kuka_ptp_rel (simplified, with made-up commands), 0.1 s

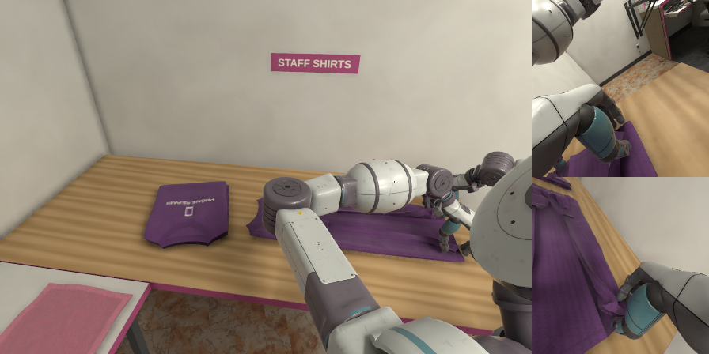R joints 143 80 -112 115 -106 48 -153, 706 -406 831, 2 1 -100, 97 25 2, 36, tips 21 30 153, 30 86 155, 6 86 155. L joints 127 5 -93 97 109 -54 -32, 521 -319 838, -1 0 -100, 46 89 -1, 36, tips 21 -30 153, 30 -86 155, 6 -86 154. Torso joints 275. Base. Camera -15 440 1573, 81 -24 -54, -29 -96 -2

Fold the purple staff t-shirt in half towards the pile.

R: PTP_REL {A1 -0.15, A2 0.03, A3 -0.06, A4 -0.04, A5 -0.11, A6 -0.18, A7 -0.01}
R: GRIP(36.1)
L: PTP_REL {A1 -0.31, A2 -0.04, A3 -0.20, A4 -0.03, A5 -0.30, A6 0.18, A7 -0.04}
L: GRIP(36.3)
